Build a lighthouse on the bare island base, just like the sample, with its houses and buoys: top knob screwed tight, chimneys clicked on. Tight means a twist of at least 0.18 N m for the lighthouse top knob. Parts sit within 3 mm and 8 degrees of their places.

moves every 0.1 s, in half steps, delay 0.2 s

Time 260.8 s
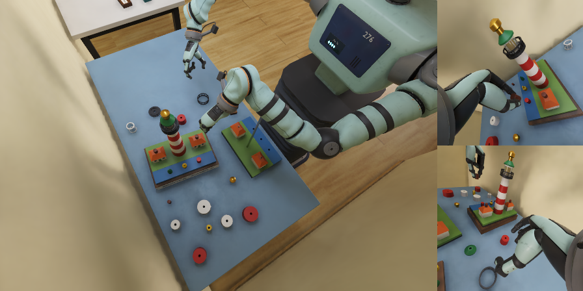C567 R487657395533590471434500425041t512503598i512576599m505536562e527599485 L501646330494600505575501567003t513472605i514452606m505462553e584626306

L563518561500502498500e500494490
L570542543500502496500e509500482
L571560523498500494500e519518481
L572574509496500494500e531542487
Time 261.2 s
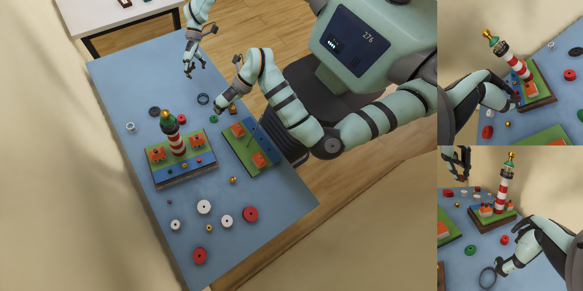C567 R487657395533590471434500425041t512503598i512576599m505536562e526599485 L514649346494600505576501564003t513472605i514452606m505462553e583623303

L572582501496500494500e542562494
L570584499496498494500e544560496
L558582503496498494500e536546498
L544574506496498496500t503488496e526534503
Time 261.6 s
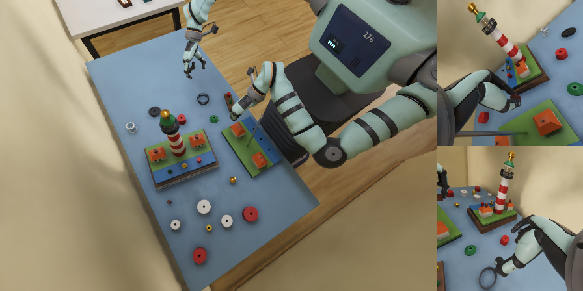C567 R488657395533590471434500425041t512503598i512576599m505536562e526599485 L529667347497600502576501565003t513472605i514452606m505462553e592634301

L524556509
L506536510500500498500
L500518506
hold
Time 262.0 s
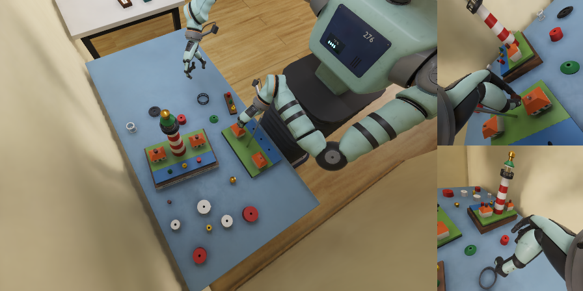C567 R488657395533590471434500425041t512503598i512576599m505536562e526599485 L535680349499600500576500565003t515472605i514451606m505462553e595640302

L502496498
hold
hold
hold
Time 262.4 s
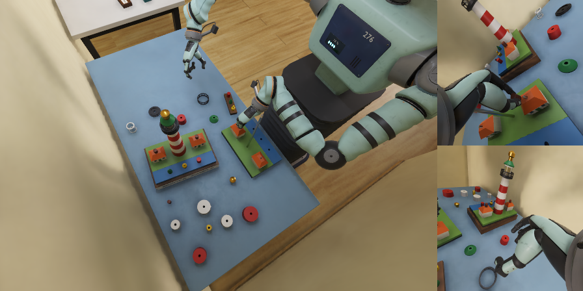C567 R488657395533590471434500425041t512503598i512576599m505536562e526599485 L534681349500600500576500565003t515472604i514451606m505462553e595640302

hold
L496502506t500489497
L491506512498500502500
L494506508
L500506502
